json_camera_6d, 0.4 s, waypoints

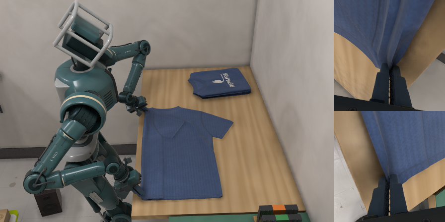R -116 364 1613, 53 67 51, 85 -43 -32, 4. L -125 -8 2110, 45 30 84, -85 43 30, 4. Base. Camera 2079, -3 -80 -60
{"right": {"position": [-0.116, 0.364, 1.613], "rotation": [-0.004, -0.601, 0.799, 0.846, -0.428, -0.318], "gripper": 0.004}, "left": {"position": [-0.125, -0.008, 2.110], "rotation": [0.268, 0.852, -0.449, -0.851, 0.429, 0.305], "gripper": 0.004}, "base": [0.000, 0.000, 0.000]}

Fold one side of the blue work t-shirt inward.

{"right": {"position": [-0.115, 0.364, 1.612], "rotation": [-0.012, -0.600, 0.800, 0.846, -0.432, -0.312], "gripper": 0.035}, "left": {"position": [-0.125, -0.007, 2.110], "rotation": [0.268, 0.853, -0.449, -0.853, 0.426, 0.302], "gripper": 0.035}, "base": [0.000, 0.000, 0.000]}
